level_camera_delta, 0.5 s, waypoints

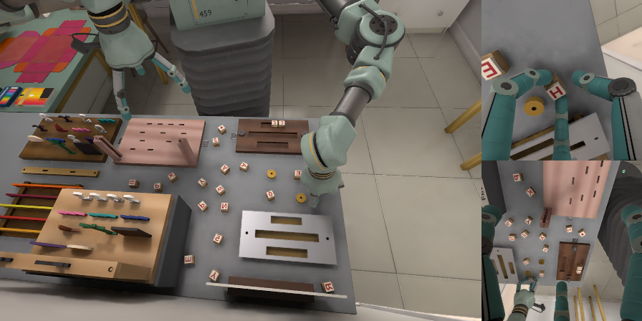R -233 361 397, 0 100 0, 50 0 87, 142, tips 0 -82 147, 71 41 147, -71 41 147. L 179 617 235, 18 98 0, 98 -18 3, 29, tips 0 22 146, 19 -11 147, -21 -12 147. Base. Camera 640, -6 87 49, 100 7 0

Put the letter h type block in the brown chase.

R500500500 L499496500500500500493t500498501i499501500m502502500 B500500500
